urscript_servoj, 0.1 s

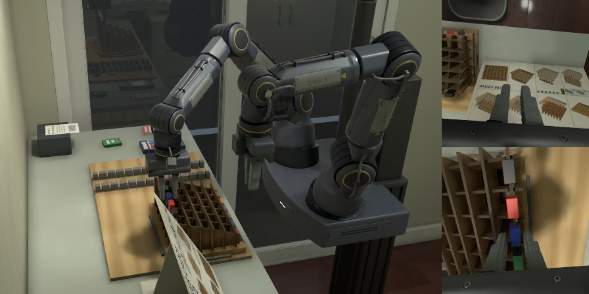R joints -30 55 0 72 -19 65 131, 514 49 153, -1 0 -100, 100 -1 -1, 22. L joints -16 3 -21 91 -19 85 -4, 389 333 345, 0 0 -100, 1 100 0, 14. Torso joints 588. Base. Camera 780 1313 987, -27 -84 -47, -96 29 4
servoj([-0.5302, 0.9575, 0.0043, 1.2592, -0.3300, 1.1317, 2.2843]) # right
rq_move(205) # right
servoj([-0.2759, 0.0517, -0.3612, 1.5880, -0.3347, 1.4798, -0.0640]) # left
rq_move(223) # left
set_torso([0.588])
set_base([0.000, 0.000, 0.0000])

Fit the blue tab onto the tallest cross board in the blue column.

servoj([-0.5383, 0.9350, 0.0053, 1.2448, -0.3235, 1.1701, 2.2792]) # right
rq_move(112) # right
